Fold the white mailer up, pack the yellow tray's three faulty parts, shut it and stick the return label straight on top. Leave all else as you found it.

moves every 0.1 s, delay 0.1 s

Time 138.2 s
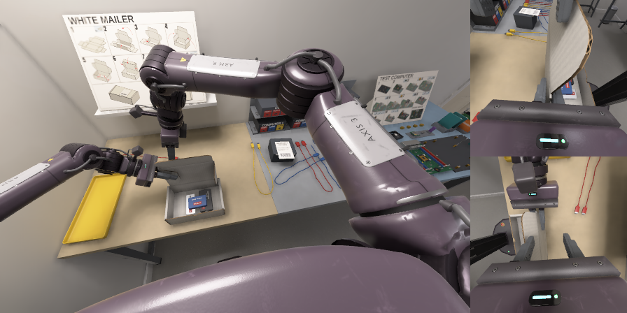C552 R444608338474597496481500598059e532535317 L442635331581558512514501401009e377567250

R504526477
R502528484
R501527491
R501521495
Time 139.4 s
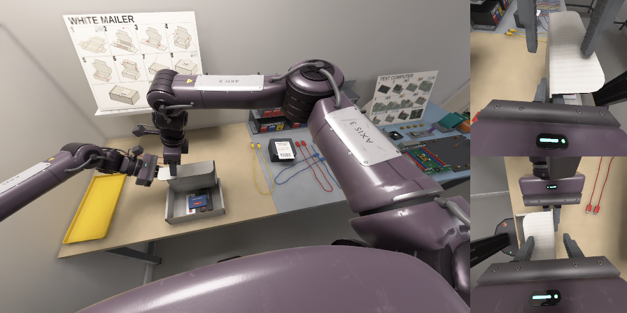C552 R445616330475597495481500598059e535540319 L442635332581557512514500401009e377567250

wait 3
L503499500
hold
hold
L503499499500499500540
L503499499500499500540
L503499499500500500540
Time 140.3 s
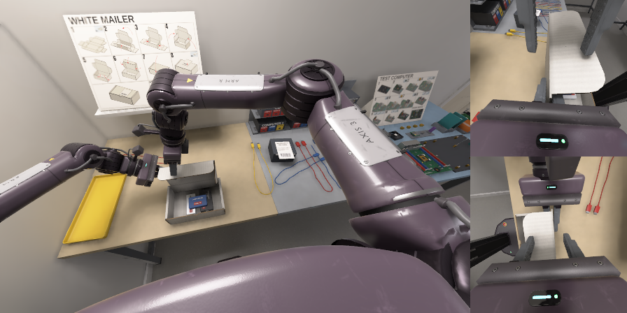C552 R445616330475597495481500598060e535540319 L442635332581557512514500401009e377567250

L503499499500500500540
L501500500500499500531
hold
hold
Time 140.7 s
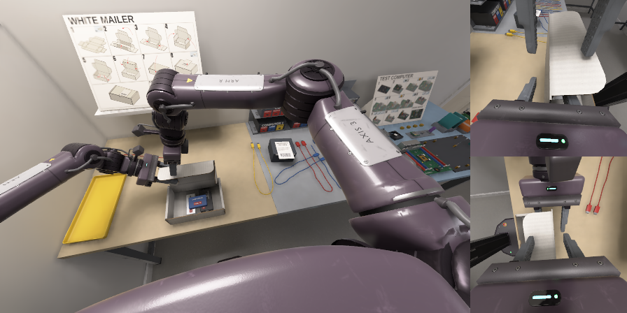C552 R445616330474597495481500598059e535540319 L443635332581557512515500401049e377568250

L501499499
hold
hold
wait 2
L499499498
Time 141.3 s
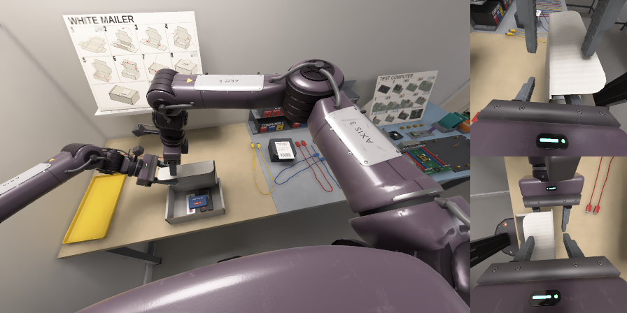C552 R445616330475597495481500598059e535540319 L443635332581557512515500401056e377568250

L490499493500499500500
L480499488500497500500
L474499486500497500500
L472500487500498500500
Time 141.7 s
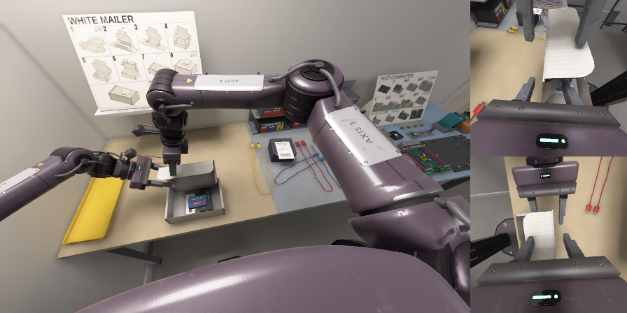C552 R445616330474597495481500598059e535540319 L436635328581557515518500402056e375567246

L472502493
R502499500 L473505500499500501500
L479512512496501505500
R502501498 L485520524492501509500e519496547
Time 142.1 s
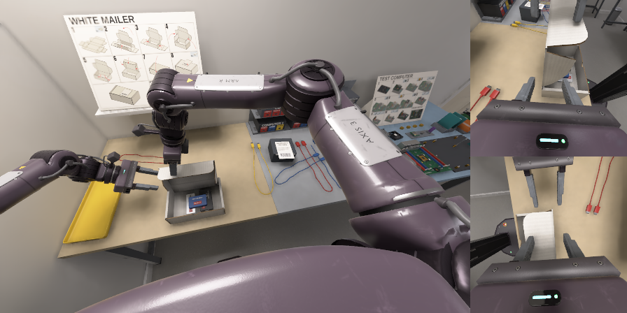C552 R445616330474597495481500598060e536540320 L423637327580558515519499402056e374565244

R502504490500500501500 L490525532490501512500
R502508482500500502500 L494527534489501513500
R501511477500500503500 L508531525492501509500
R501512476500500503500 L520533514497500505500
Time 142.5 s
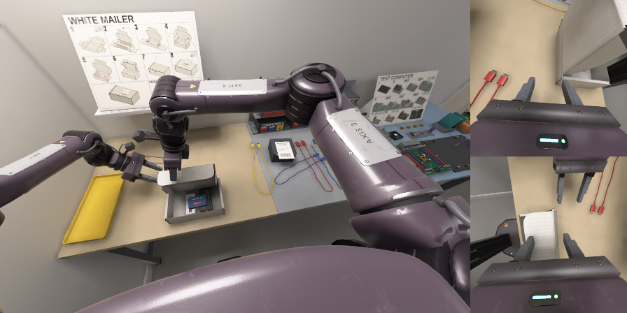C552 R445619324473596494481500598059e537541319 L419649341570572504518487402056e386564266

R501514476500500503500 L523531503
R502516478500500503500 L520523498
R503518481501500504500 L516516494
R503520485503500504500 L514510493
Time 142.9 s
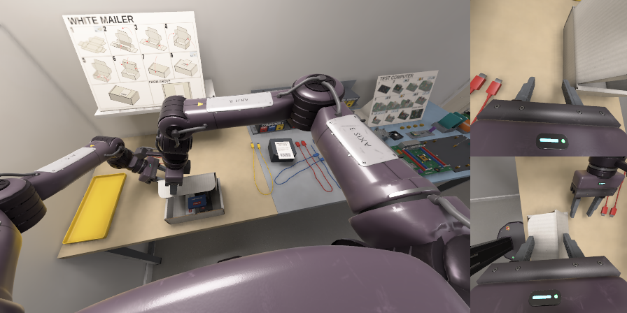C552 R446625315469595494481500598059e540547321 L428661343568573503519486403056e394571274

R504522488506500504500 L509505495
R504523489508500504500 L504501497
R503523491510500505500
R503523494511500505500e501510499
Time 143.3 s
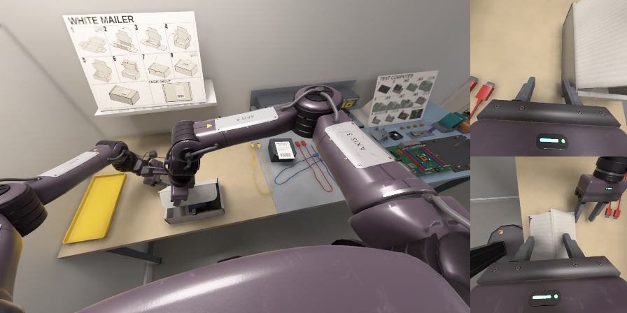C552 R446635310462593503481489598060e543553322 L430663342568574503519486403055e393573272

R502522497512500505500
R502519499511500504500
R502511500507500503500
hold
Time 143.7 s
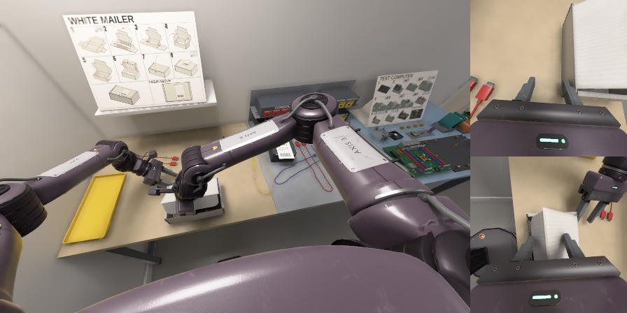C552 R447643308456588517482472594060e544557322 L430663342568573503519487403055e393573272

hold
R501501502500500499500
hold
R501501502501500500500
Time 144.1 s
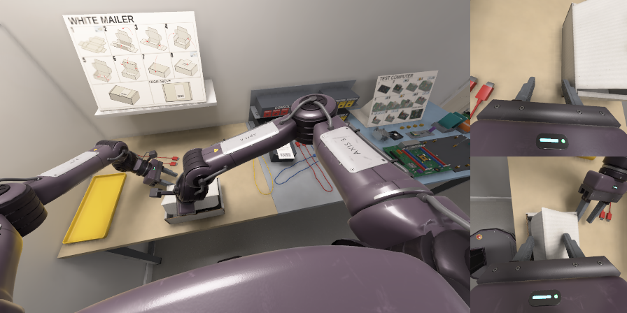C552 R447643308456588518482472594060e544558322 L430663342568573503519486403055e393573272

R501504501504500501500
R501507500507500502500
R501508499508500502500
R501507498508500502500
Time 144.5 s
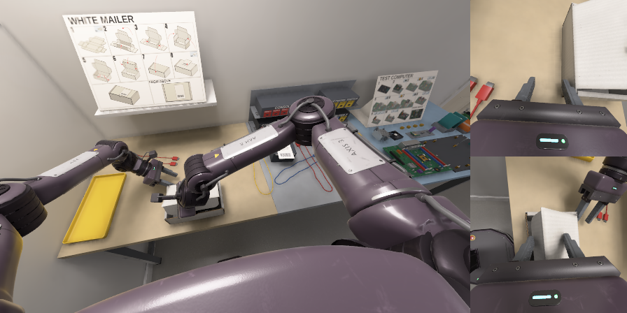C552 R447645308454585524483465592060e544559321 L430663342568573503519486403055e393573272

R501507498508500502500
R501506498506500501500
R501504499501500499500
R501501499496500497500
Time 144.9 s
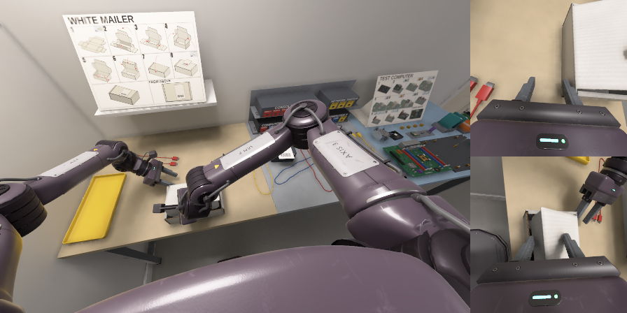C552 R447648307452582532484456588060e542561321 L430663342568573503519486403055e393573272

R501501500493501496500
R501501501492501495500
R501501501492501495500
R501501502492501496500
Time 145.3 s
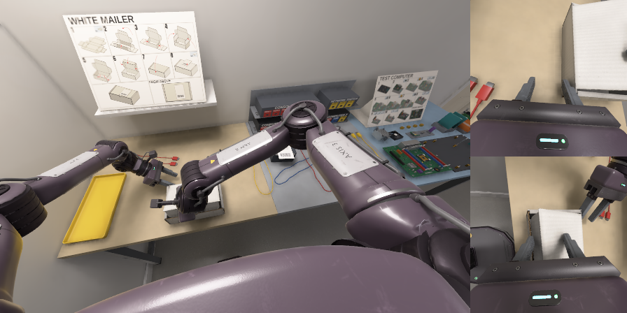C552 R447648307458587524482466592060e541561321 L430663342568573503519487403055e393573272

R501502501491501496500
R501501501491501497500e499498500
R501501500491500498500
R502501500492500498500
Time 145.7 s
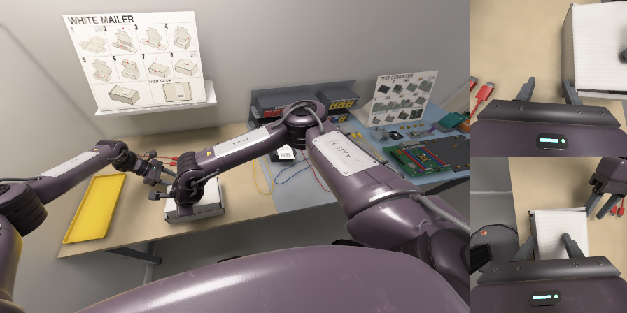C552 R447648307462592514482478596059e540561321 L430663342568573503519486403055e393573272

hold
hold
R501499499500500500500
hold
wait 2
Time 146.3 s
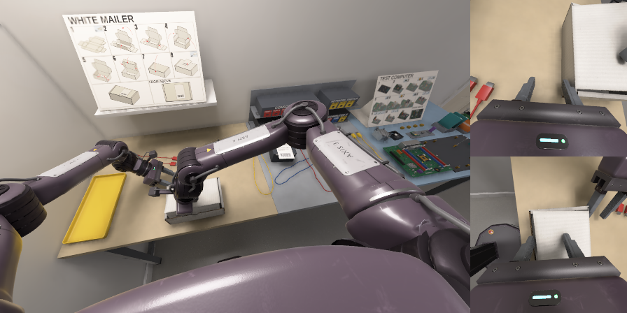C552 R447649306464593509482483597060e541561320 L430663341568573503519486403055e393573272

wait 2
R501500499496499500500
R502501499492499499500
R502503500491499498500
R502504500491499498500
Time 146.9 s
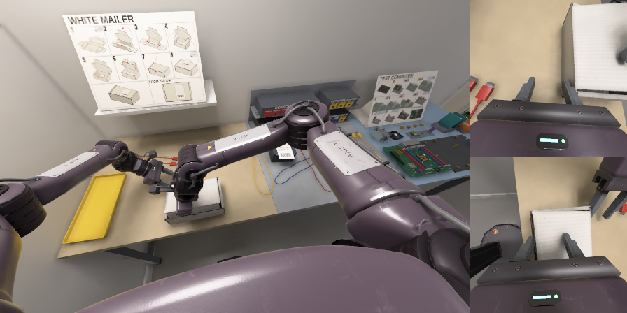C552 R447648307464593504481489598059e541561321 L430663342568573503519486403055e393573272

R502504499491500498500
R502505499491500498500
R502509498492500498500
R501512498493500499500
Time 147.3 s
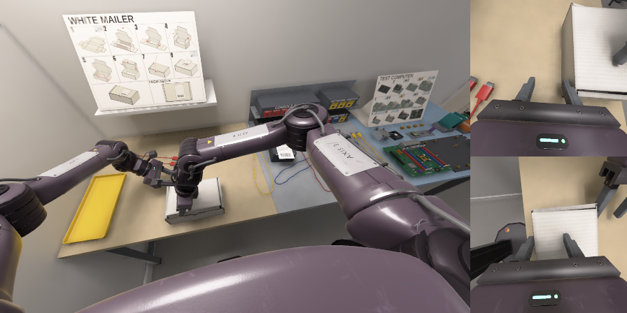C552 R447650306467594491480502598060e541563320 L430663342568573503519486403055e393573272

R501509499
hold
hold
R503489499500500500474 L498488501500500500479
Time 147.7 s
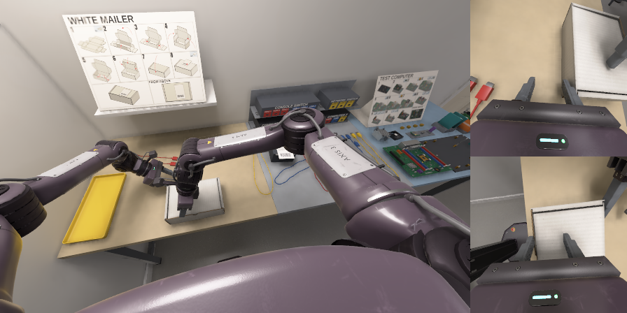C552 R447653306468593485480508598059e541565320 L430663342568573503519486403055e393573272

R507478498501500500500 L495478504501501501500
R521476499506501502500 L495473502506506504500
R537481501510500504500e540487505 L496473497511513508500
R550484504513500505500e554484503 L497475493516519513500
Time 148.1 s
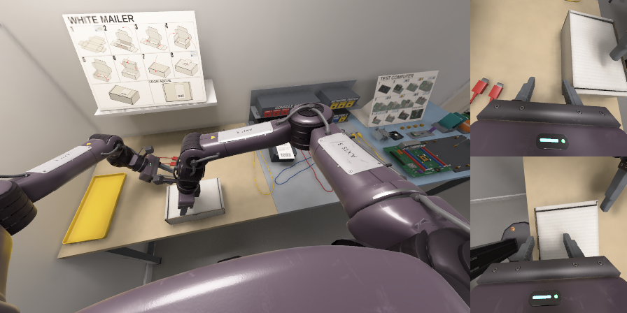C552 R452646306467594489480504598059e547561321 L429656343566575503515491402056e391568271

R558486505515500506500 L498478489519524516500
R560489506516500506500 L497480487519528517500
R558491509517500505500 L496479488518529518500
R557496514517501505500e569496472 L497481488516530518500
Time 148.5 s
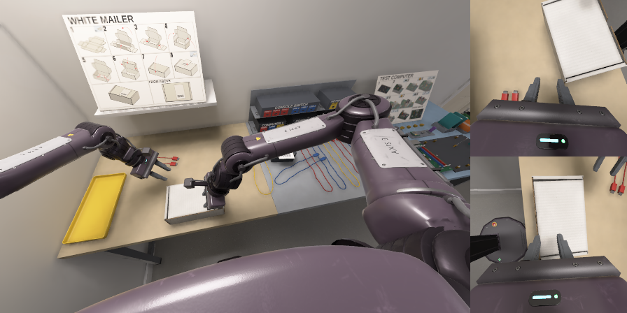C552 R475640309459590510481481596033e573556320 L426646339549587505479517404034e383557265

R556501519517501505500 L499482487514531518500
R556504522517501504500 L504484486512531518500
R556506523516501504500 L509486483509532519500
R556506524517501504500 L511487482507532519500e509478510
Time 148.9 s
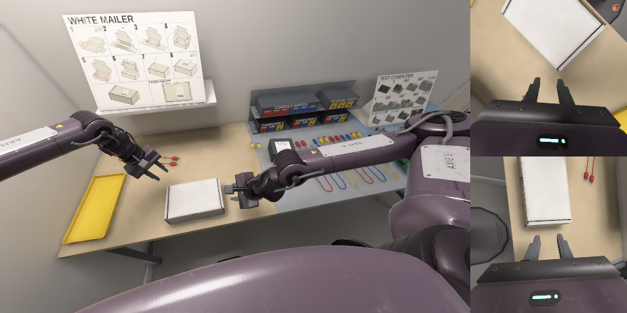C552 R499640317453582533485455588033e605557302 L425638334526596508433524430034e381548262

R556505524518501504500 L510488483505531518500e510480511
R555504525518501503500 L507490486503527516500e510486511
R555504525518502502500 L505493489502520512500e509490510
R554504525519502502500 L502496494501511506500
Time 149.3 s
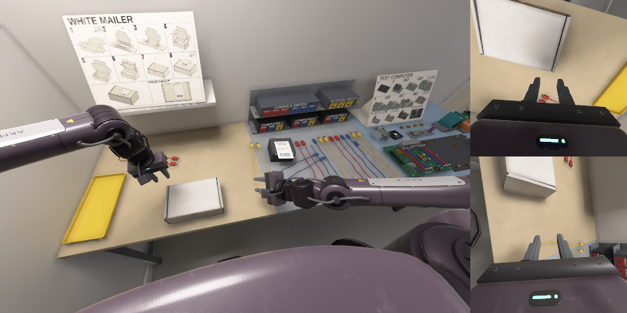C552 R523643328449568553489434574033e623557274 L429633328502600510405505471034e383540266

R554504525519503502500
R554504524518503502500
R553505525518503502500
R544509532518504502500e492514523
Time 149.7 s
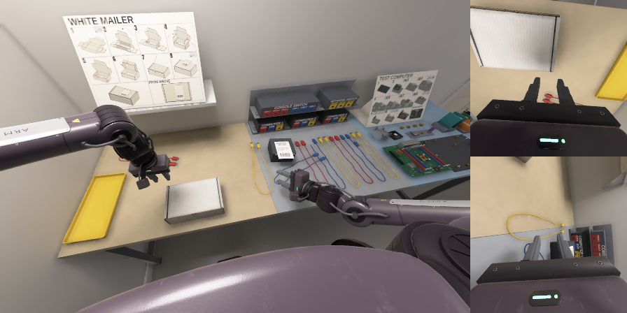C552 R548645339450549571494416554033e627555264 L430632326498599511402500480034e385539267

R531513538518504501500e486529535
R514514538515503501500e483534534
R502513531511503501500
R497506518507503501500
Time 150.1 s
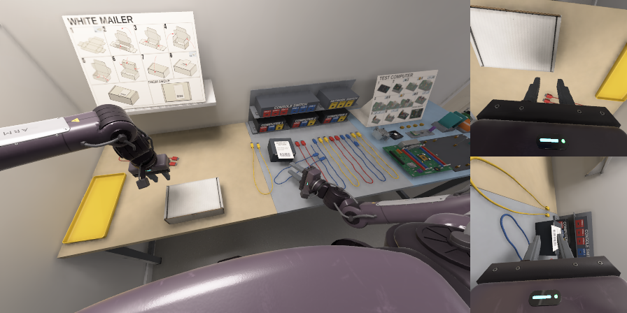C552 R563651355452529583498405531033e622564275 L430632326498599510402500480034e385539267

R497501505
hold
hold
hold
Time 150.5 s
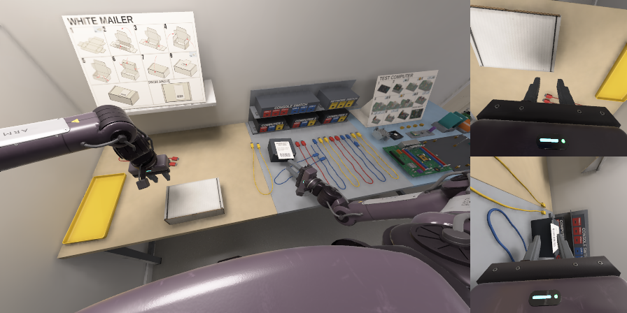C552 R563653359454523586499403525033e619570280 L430632326498599510402500480034e385539267

hold
R498499500 L499500499
R497498500 L498501499
hold
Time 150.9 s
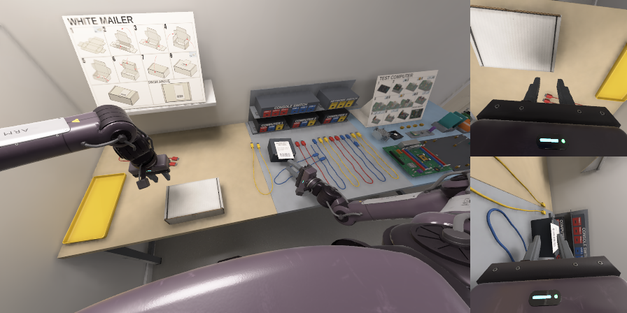C552 R562653360454523586499403526033e619570280 L430632326498599510402500480034e385539267

hold
hold
R500500509 L499499499
R500500519
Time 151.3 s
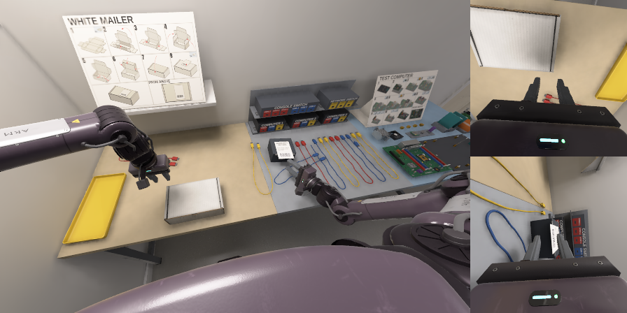C552 R562653360454523586499403526033e619570280 L430632326498599510402500480034e385539267

R499500520
R499500517
R499499514
R499498511
